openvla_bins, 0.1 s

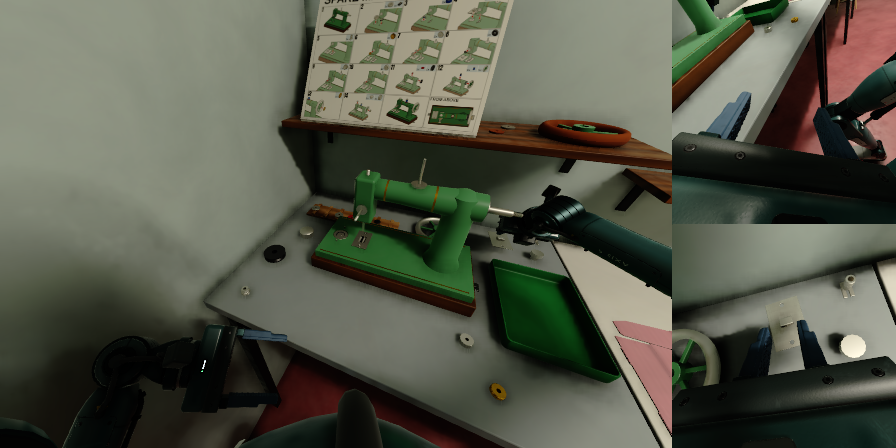R 495 25 641, 27 20 94, 92 24 -31, 32. L -103 242 380, 94 21 27, -8 90 -43, 76. Base. Head 4 36. Camera 1253, 0 -81 -59

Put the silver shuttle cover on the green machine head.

130 128 130 128 129 126 74 128 128 128 128 128 128 176 128 128 128 128 128
